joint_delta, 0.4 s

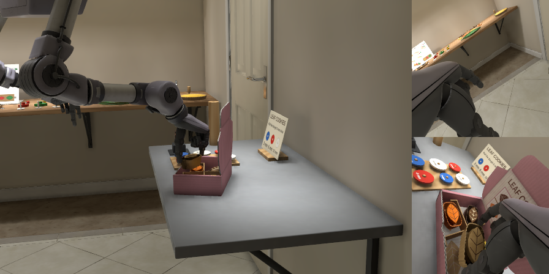R joints -34 9 117 5 -44 4, 286 -304 885, 1 0 -100, 100 2 1, 52, tips 15 -1 125, 24 90 126, 5 43 69, -12 41 61, -27 39 55. L joints -32 29 98 -25 -48 93, 302 509 892, 18 6 -98, -54 -83 -15, 55, tips 15 1 125, 25 -94 126, 5 -44 74, -11 -40 66, -27 -38 59. Torso joints 623. Base. Camera -575 -1410 1247, 62 75 -21, 77 -64 -3

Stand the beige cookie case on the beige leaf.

R519485438494542493485t501504500i500496500m500500500r500500501l500500500 L500500500500500500499t500500500i500500500m500500500r500500500l500500500 B500500500
